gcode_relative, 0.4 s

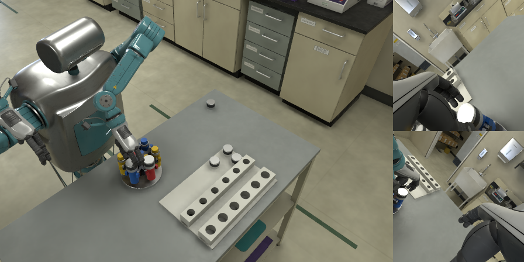R 299 -314 322, 0 0 -100, 100 -1 0, 96, tips 15 -12 123, 21 106 124, 4 106 125. L 438 -92 152, 2 0 -100, -99 15 -2, 42, tips 15 -18 124, 21 -75 126, 4 -75 125. Base. Camera 1035 -568 1016, -40 59 -70, 83 56 1

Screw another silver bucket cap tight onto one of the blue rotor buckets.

T2 G91 G1 X-0.4 Y-0.2 Z-7.1 A0.0 B-0.1 C31.7 S31.2
T2 M100 (thumb) -0.1 -5.1 0.7
T2 M100 (index) 0.0 6.9 0.0
T2 M100 (middle) 0.0 5.1 0.0
